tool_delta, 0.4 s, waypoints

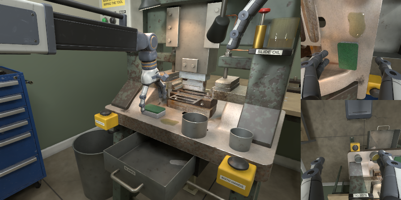R 227 8 342, 0 100 0, -78 0 62, 126, tips 0 -75 146, 12 74 147, -12 74 147. L 14 257 733, 12 98 14, -64 18 -75, 115, tips 0 69 146, 12 -63 147, -12 -63 147. Camera 329, 0 33 95, 100 0 0

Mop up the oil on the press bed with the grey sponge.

R500500500 L493486500501500496479t500487500i500511500m500509500
